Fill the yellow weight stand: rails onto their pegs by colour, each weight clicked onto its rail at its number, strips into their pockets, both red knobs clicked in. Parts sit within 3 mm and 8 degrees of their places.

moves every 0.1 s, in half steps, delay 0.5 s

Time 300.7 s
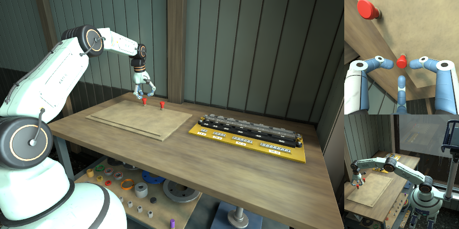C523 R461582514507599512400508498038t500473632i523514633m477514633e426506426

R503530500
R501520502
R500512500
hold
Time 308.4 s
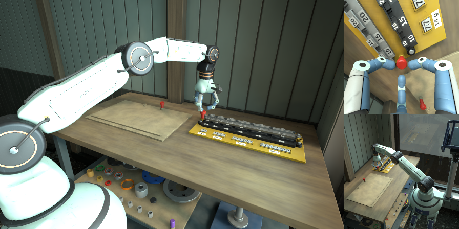C523 R538580463500600500400500497031t500477633i520511633m479512633e471517408

R500504500t500504500i495498500m505498500
Rt500504500i495498500m504497500
R500502500t500505500i495498500m504497500
R500504500t500505500i496497500m504497500
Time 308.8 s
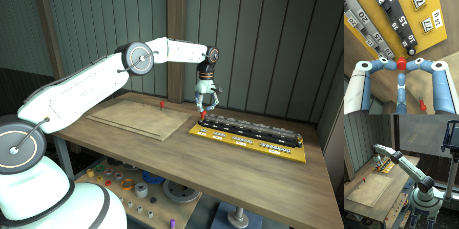C523 R538581463500600500400500497022t500481633i516509633m483509633e471517408

R500506500t500505500i496497500m505497500
R500510500t500505500i495497500m505498500
R500514500t500505500m505498500
R500522500t500505500m504498500
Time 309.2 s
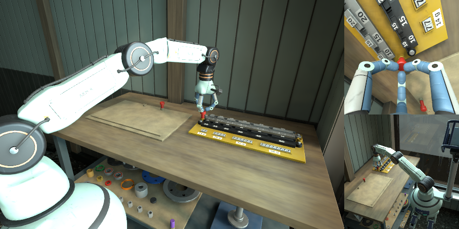C523 R538582463500600500400500497011t500485633i511506633m489507633e471517408

R500530500t500502499i497498498m503498498
R500536500t500504497i493496495m507496495
R501542502t500507495i490494492m510494492
R501542502
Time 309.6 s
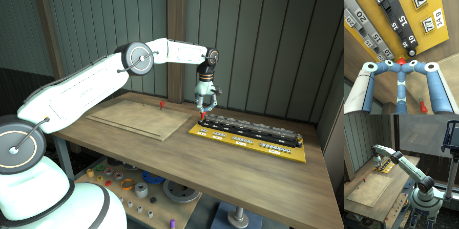C523 R538582463500600500400500497000t500491633i507503633m493504633e471517408

R501540502i491495495m509495495
Rt500506498i491495496
hold
hold
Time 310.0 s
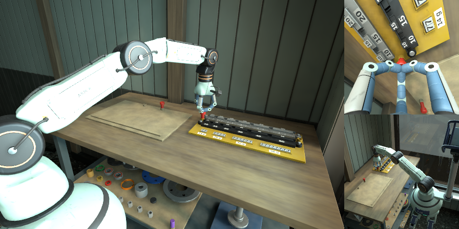C523 R538583463501600501400501497000t500493631i506503631m494503631e471517408

R501522502t500504499i493496497m507496497
R500502503t500494501i503502500m497502500
R488474511t500484503i514508502m487508502
R469450523502500499500t500481502i518510502m483510502
R445450540503500498500
R423470554505500496500i508505501
